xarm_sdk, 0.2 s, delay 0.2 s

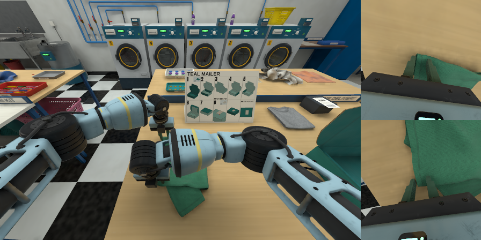R 385 87 18, 10 -4 -99, 0 -100 4, 27. L 604 81 21, 0 -5 -100, 0 -100 5, 27. Base. Head 0 42. Camera 191 0 513, 74 0 -67, 0 -100 0
right.set_servo_cartesian([384.5, 87.2, 17.8, 177.7, -6.0, 0.0])
right.set_gripper_position(208)
left.set_servo_cartesian([603.9, 81.2, 20.9, 177.3, 0.0, 0.1])
left.set_gripper_position(211)
base.move(0.0, 0.0, 0.0)
head.move(-0.1, 42.0)

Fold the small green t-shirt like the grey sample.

right.set_servo_cartesian([384.4, 86.8, 17.8, 177.6, -6.0, 0.0])
right.set_gripper_position(205)
left.set_servo_cartesian([603.9, 80.2, 19.9, 177.3, 0.0, 0.1])
left.set_gripper_position(208)
base.move(-0.2, -0.1, 0.0)
